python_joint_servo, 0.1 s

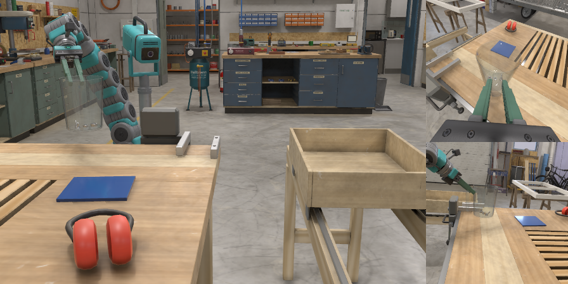R joints 52 -2 10 9 14 36 145, 281 -302 1087, 76 -19 -62, -24 -97 0, 22. Torso joints 196. Camera 1596 -909 1241, -73 64 -24, 66 75 -1
arm.servo_j([0.907, -0.027, 0.171, 0.164, 0.239, 0.621, 2.532])
arm.gripper.move(0.022)
torso.move(0.196)

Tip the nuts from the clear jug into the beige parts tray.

arm.servo_j([0.905, -0.030, 0.168, 0.168, 0.243, 0.616, 2.537])
arm.gripper.move(0.000)
